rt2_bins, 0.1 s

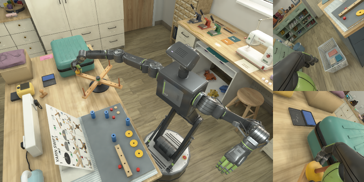R 381 -826 99, -6 -2 -100, 42 -91 -1, 44, tips 15 15 125, 24 74 125, 6 75 125, -10 42 59, -21 41 54. L 200 473 206, 0 1 -100, -98 17 0, 96, tips 15 12 123, 21 -106 124, 4 -106 125, -13 -107 122, -28 -104 102. Base. Camera 814 460 1150, -46 -52 -72, -75 66 0

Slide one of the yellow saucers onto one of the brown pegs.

0 128 128 126 128 128 128 178 128 128 128 128 128 128 128 128 128 128 128 128 128 128 128 128 128 128 128 128 128 0 128 128 128 128 128 128 128 128 128 128 128 128 128 128 128 128 128 128
